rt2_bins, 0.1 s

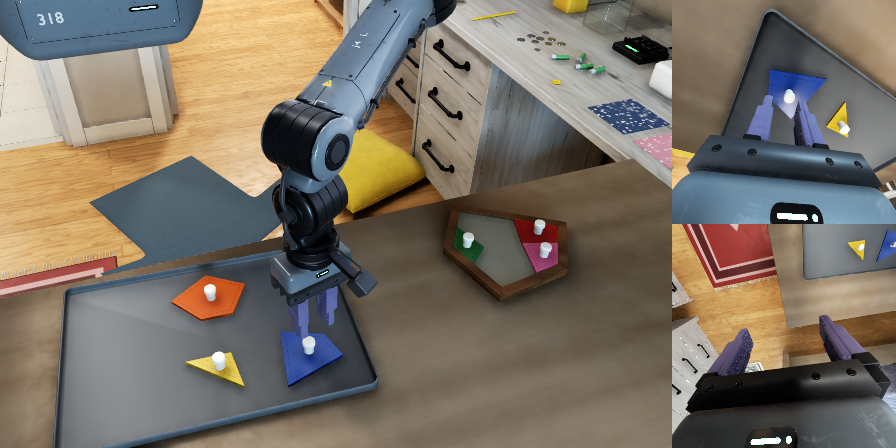R 590 -253 440, 0 0 -100, 0 100 0, 94. L 526 188 69, 0 0 -100, 26 -97 0, 32. Base. Camera 1081 21 717, -73 26 -64, 33 94 1

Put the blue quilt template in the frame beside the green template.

0 128 128 128 128 128 128 0 129 126 126 128 128 128 168 128 128 128
